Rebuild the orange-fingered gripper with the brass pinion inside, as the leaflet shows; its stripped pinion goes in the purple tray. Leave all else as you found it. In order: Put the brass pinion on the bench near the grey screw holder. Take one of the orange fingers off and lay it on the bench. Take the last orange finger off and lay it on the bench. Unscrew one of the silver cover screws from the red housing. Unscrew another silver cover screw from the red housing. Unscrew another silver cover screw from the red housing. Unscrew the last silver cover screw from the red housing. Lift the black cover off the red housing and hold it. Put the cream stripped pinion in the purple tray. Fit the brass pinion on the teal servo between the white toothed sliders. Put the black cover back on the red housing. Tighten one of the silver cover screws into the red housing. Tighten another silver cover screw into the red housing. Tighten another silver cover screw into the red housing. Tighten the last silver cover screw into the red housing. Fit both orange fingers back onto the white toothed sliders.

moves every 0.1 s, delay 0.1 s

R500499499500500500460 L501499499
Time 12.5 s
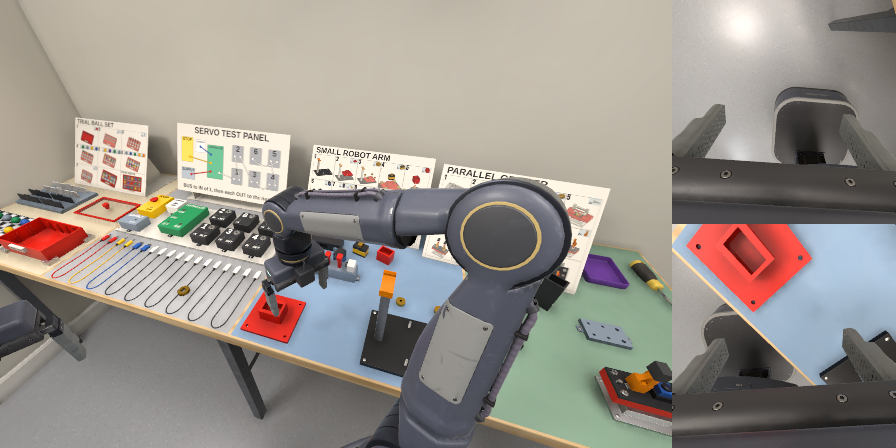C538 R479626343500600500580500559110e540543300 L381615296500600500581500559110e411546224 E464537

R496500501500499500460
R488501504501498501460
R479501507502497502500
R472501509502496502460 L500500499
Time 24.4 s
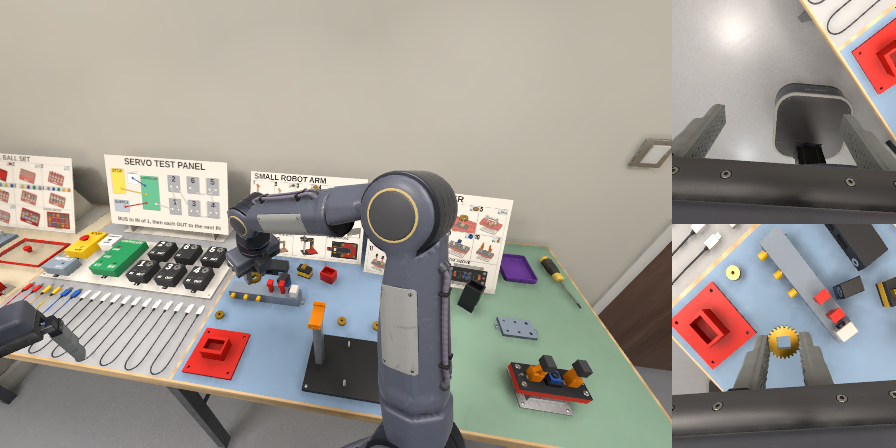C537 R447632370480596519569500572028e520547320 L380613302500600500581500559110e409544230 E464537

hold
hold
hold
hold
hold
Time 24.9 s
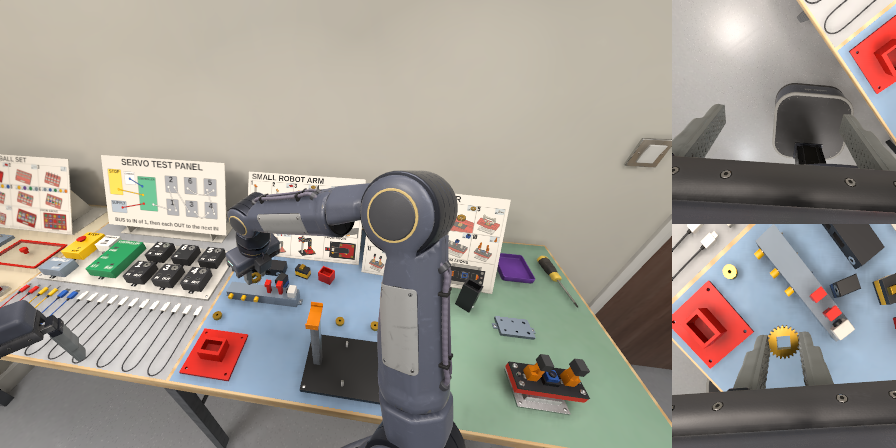C537 R446632370480596519569500572028e520547320 L380613302500600500581500559110e409544230 E464537

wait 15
E509506
E532521
E565542
E593560
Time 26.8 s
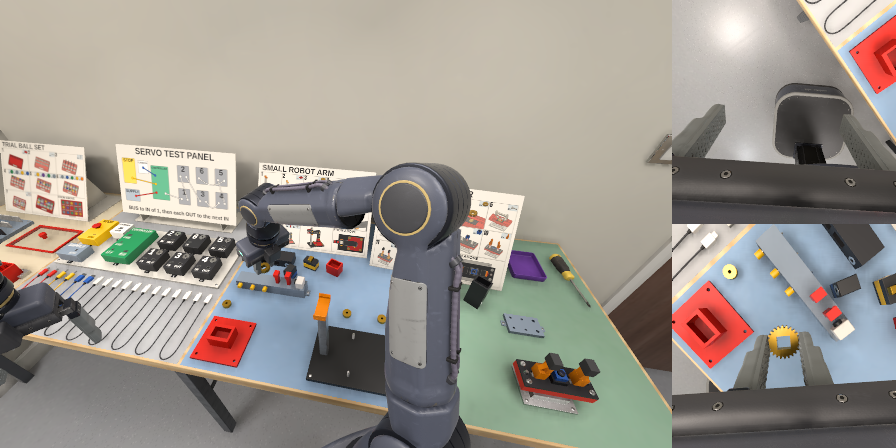C539 R452631372481596520572500570028e523546319 L382612307500600500583500556110e409544233 E467540

E605568
E596562
E567544
hold
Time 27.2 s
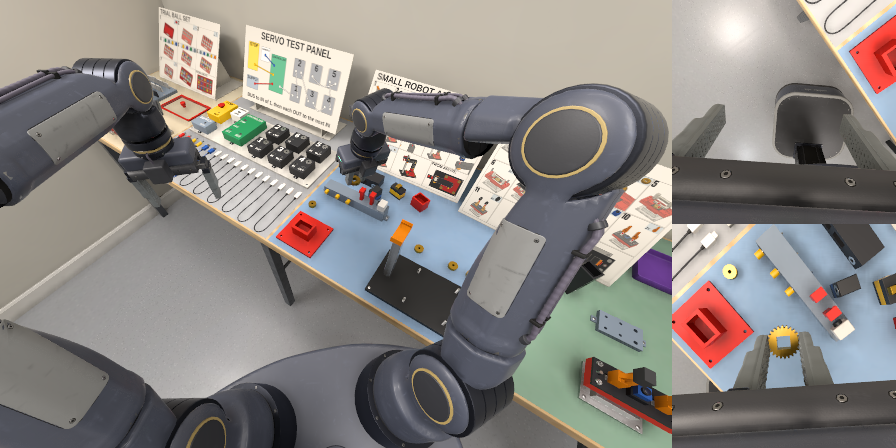C554 R511631377490596525593500537028e556546300 L421612343500600500598500520110e418543265 E491555

hold
hold
hold
hold
hold
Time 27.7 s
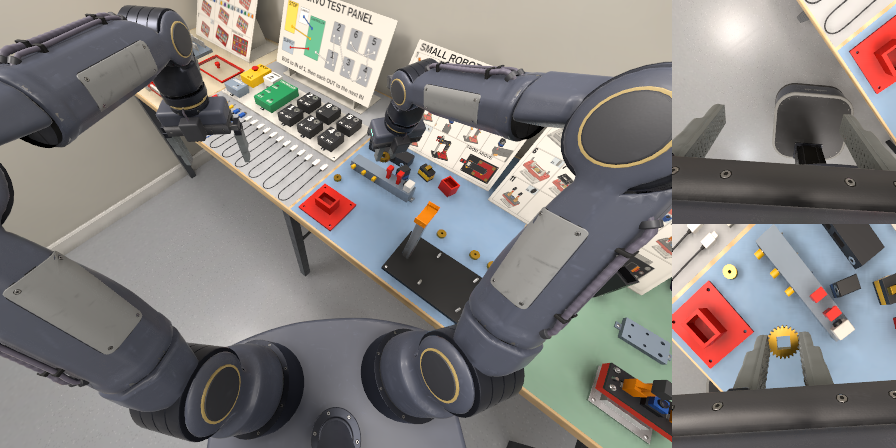C558 R527625376493596526597500524028e562540295 L434606355500600500600500507110e420537278 E496558

hold
B499499496
B496497485
B493495471
B490493459
B487491448
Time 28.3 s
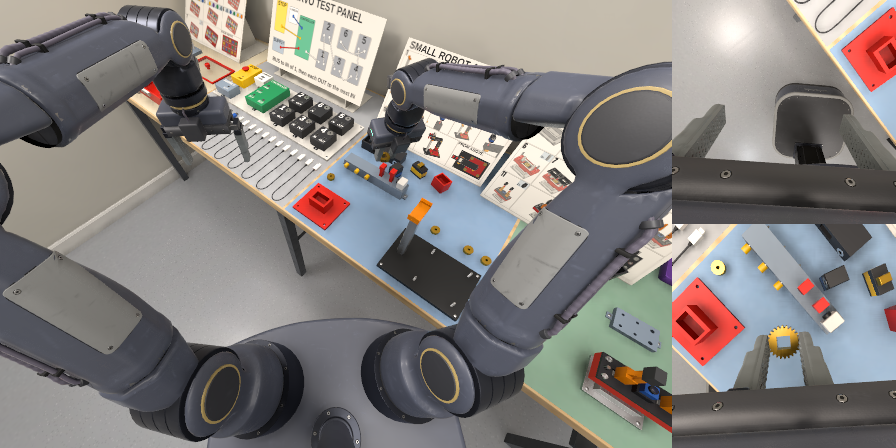C558 R530625375494596526597500523028e564540293 L437606355500600500600500505110e422537278 E496558

B485489438
B483488431
B482487425
B481487423
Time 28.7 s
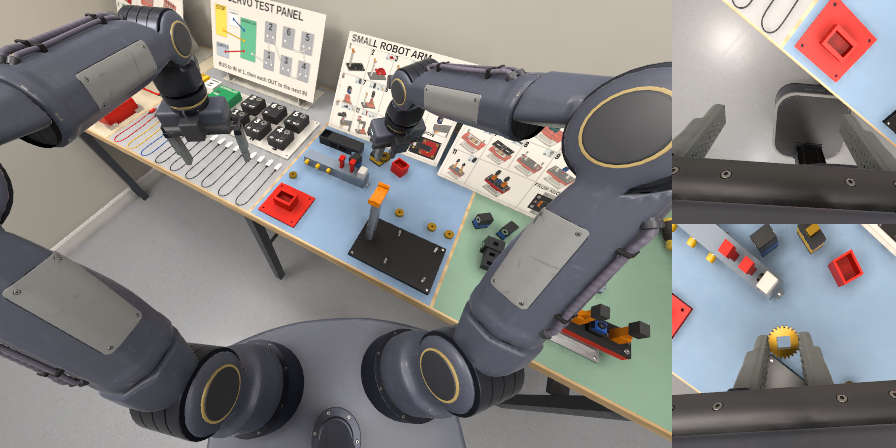C559 R534625374494596527598500522028e567539291 L440606354500600500600500504110e425537278 E496558

B481487424
B482487429
B484488435
B486490442
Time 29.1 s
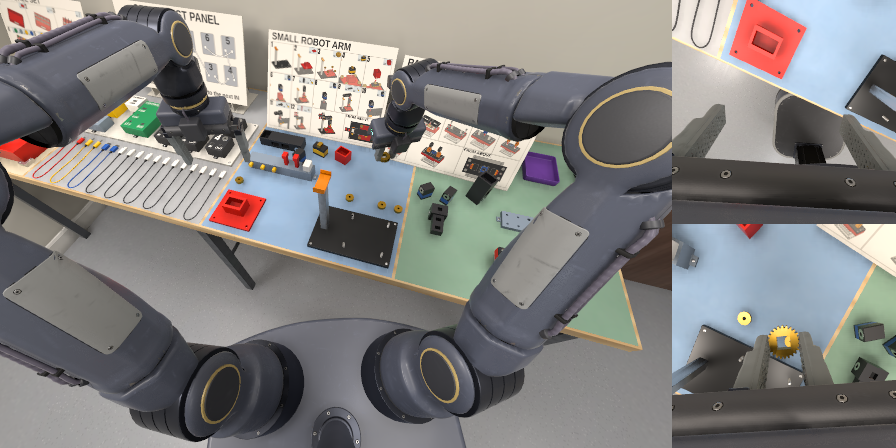C558 R532626374494596527598500522028e565541292 L439607354500600500600500504110e423538278 E496558

B489492453
B491494464
B495496478
B498497491
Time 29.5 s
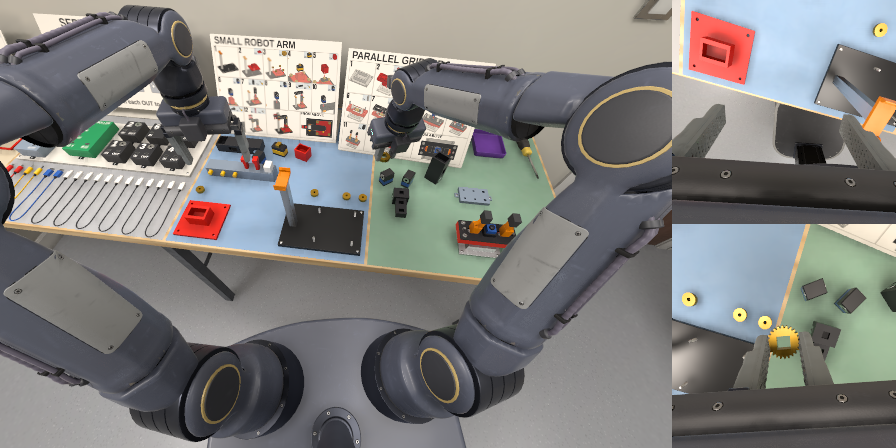C558 R532620373493596527597500524028e567534291 L439601351500600500600500507110e425532274 E496558

B500493497
B500485496
B500474493
B500463490
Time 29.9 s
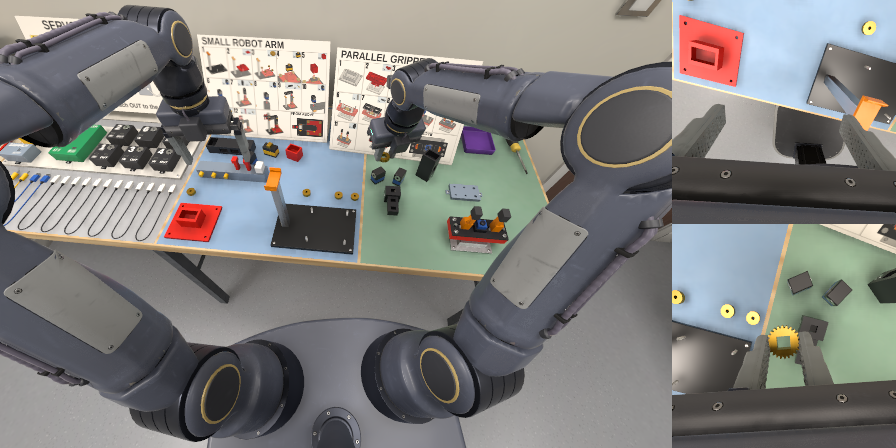C558 R532623378494596526597500524028e568538296 L439605356500600500600500507110e427535279 E496558

B501453488
B501447486
B500440484
B500436482
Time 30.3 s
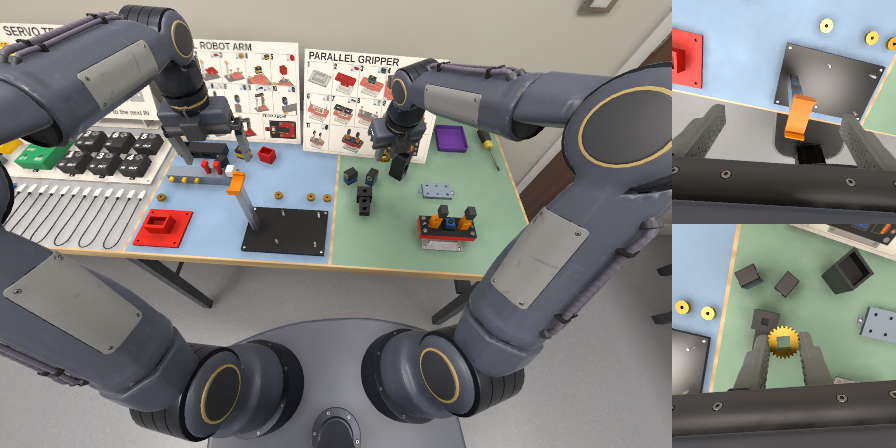C559 R535625376494596527597500523028e569540294 L442606355500600500600500505110e427537279 E496558

B500432481
B500430481
B500432481
B500434482
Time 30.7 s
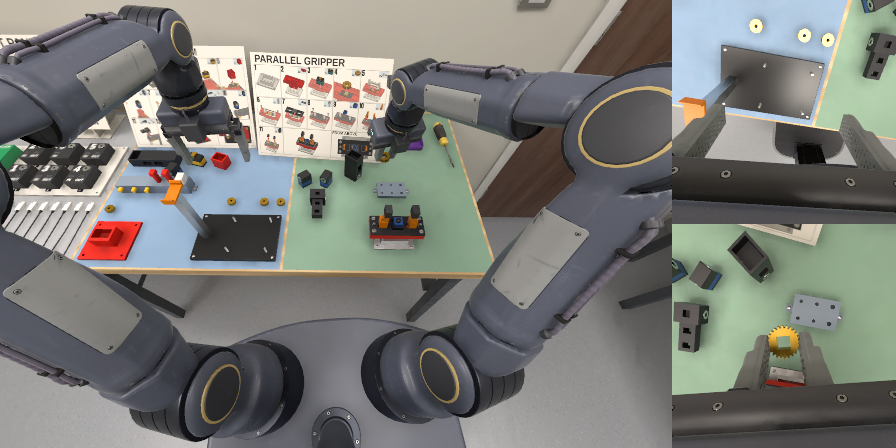C558 R537620376493596526597500524028e572535294 L444601354500600500600500507110e430532277 E496558

B500438483
B501444484
B501452486
B500459489
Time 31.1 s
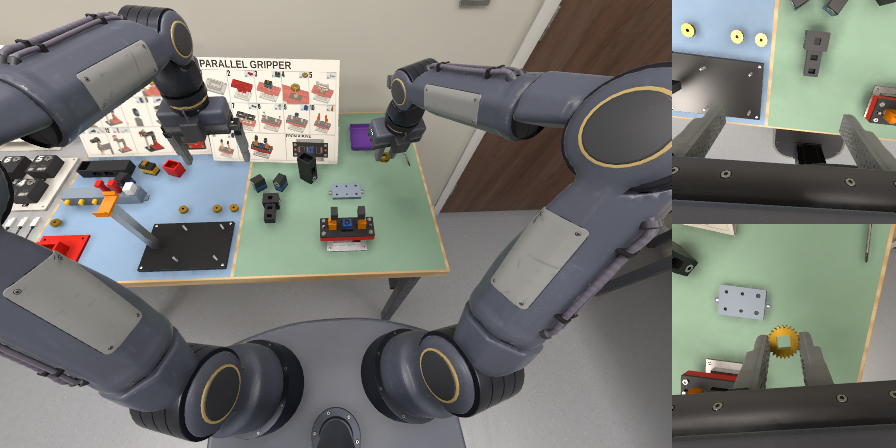C559 R537624375493596526597500524028e571539293 L444605353500600500600500506110e429536277 E496558

B500470492
B500479494
B500490497
hold
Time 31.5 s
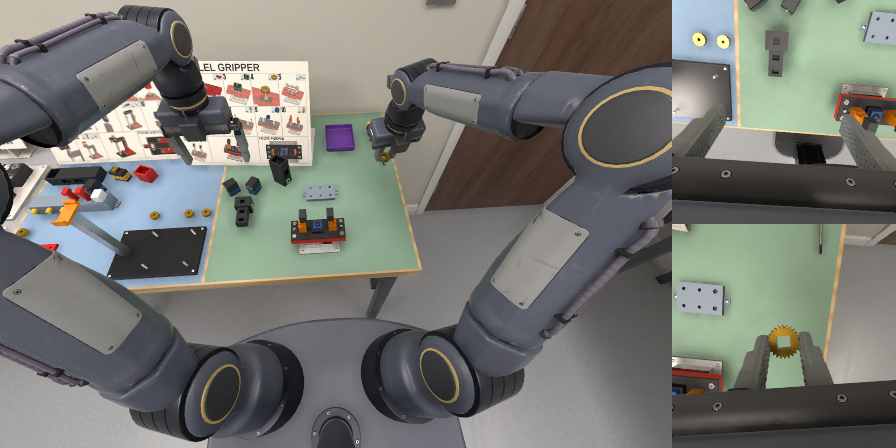C558 R530623376493596526597500524028e564538294 L437604353500600500600500507110e423536277 E496558

hold
hold
hold
R496510497500502500500
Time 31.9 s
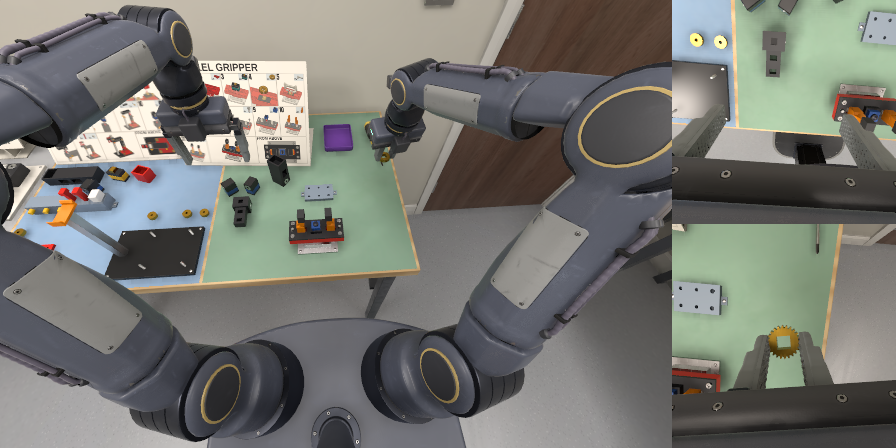C558 R532623382493596526597500525028e567537301 L439604360500600500600500507110e426535283 E496558

R491521495500504500500
R486533493500506500500
R482541492501508500500
R481547491501508500500
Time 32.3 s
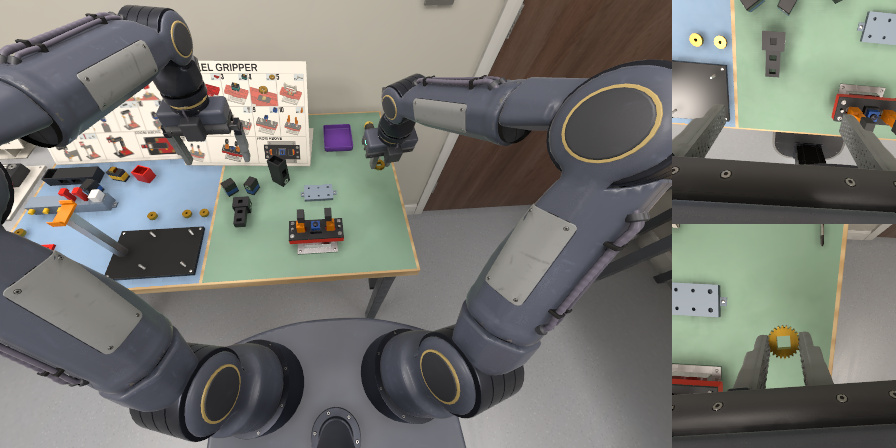C558 R529631381495596527598500520028e564538303 L439604360500600500600500507110e426535283 E496558

R482547492501508500500
R487544494500506500500
R491540496500503500500
R497534497
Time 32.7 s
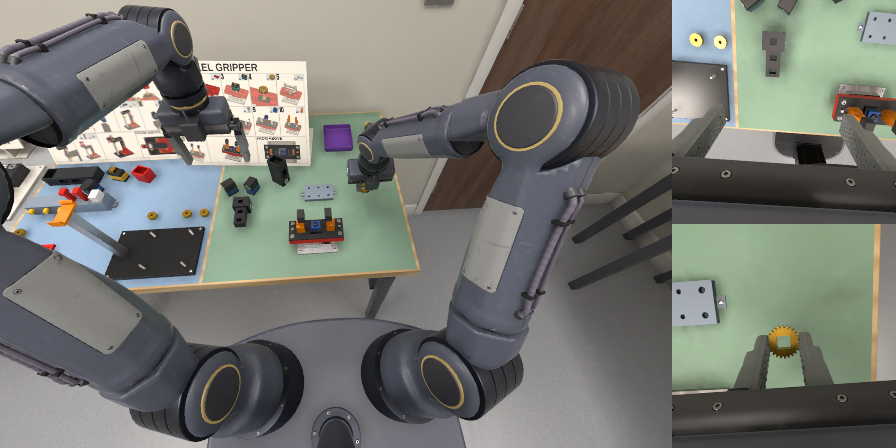C558 R521651378498596527600499508028e554543312 L439604360500600500600500507110e426535283 E496558

R499528498
R500518499
R500508499
hold
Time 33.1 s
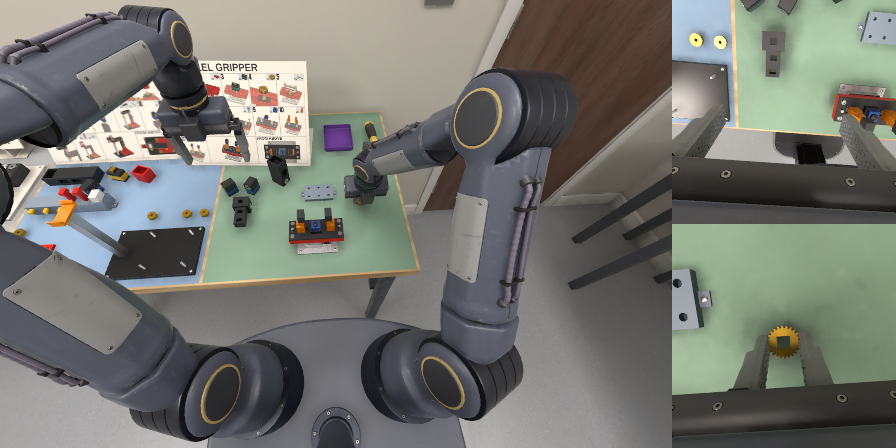C558 R520664378498596528600500508028e548547318 L439604360500600500600500507110e426535283 E496558

R501500499500501500500
R501499499
hold
hold
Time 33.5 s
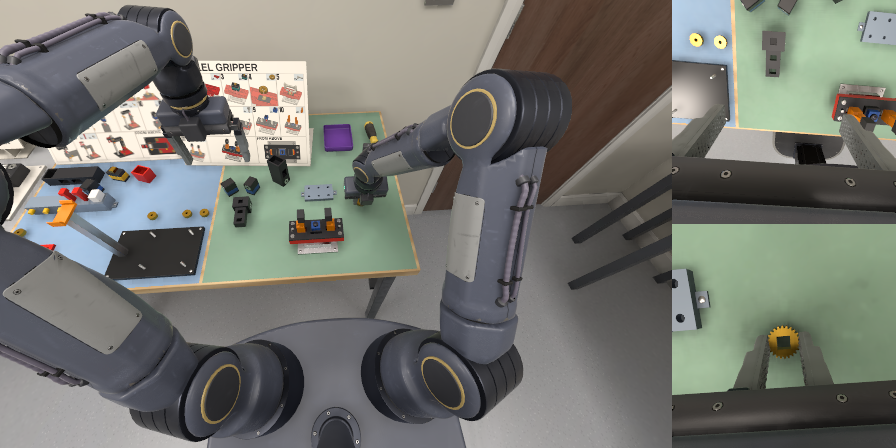C558 R520664377498596528600500507028e548547318 L439604360500600500600500507110e426535283 E496558

hold
hold
R501499499
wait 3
R500500499
R500501499
R500502500
R500502500
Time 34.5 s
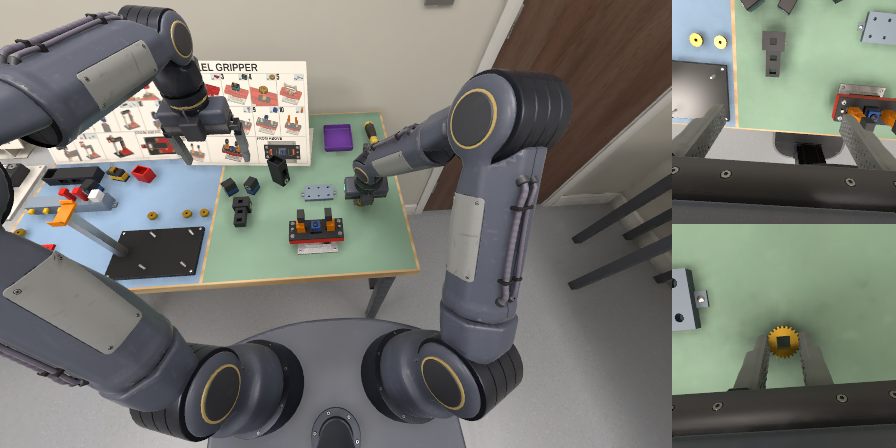C558 R521664377498596528600500507028e548547318 L439604360500600500600500507110e426535283 E496558

hold
R500501499
R500501499
R500501499
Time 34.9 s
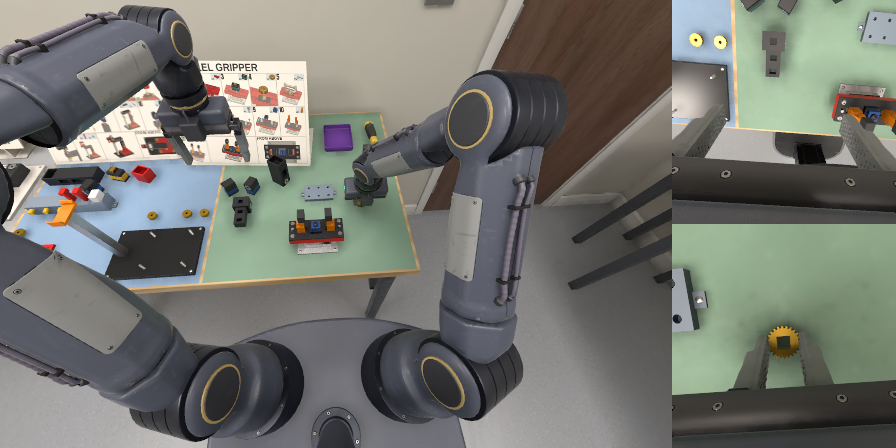C558 R521665377498596528600500507028e547548319 L439604360500600500600500507110e426535283 E496558

R500501499
R500499499
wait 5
R501499500500500501512 L500499499500500500460
L500499499500500500460
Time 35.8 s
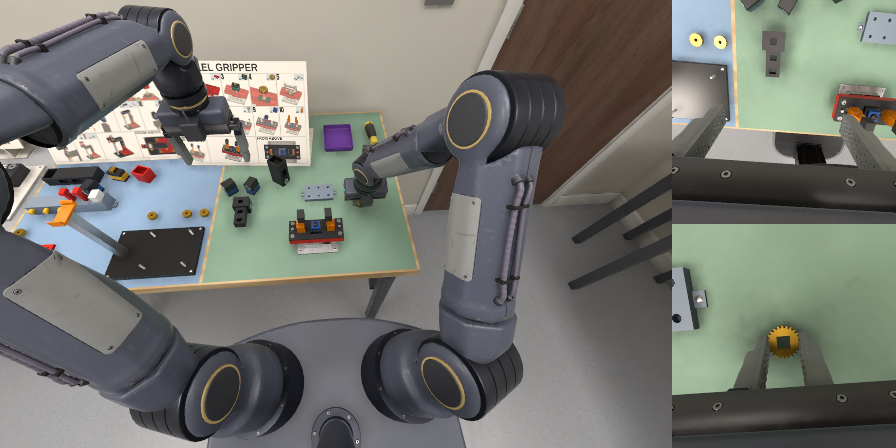C558 R520666377498596528600500507028e547548319 L439604360500600500600500507110e426535283 E496558

L501499499500500500460
L501500499500500500460
L500500499500500500460
L500499499500500500467
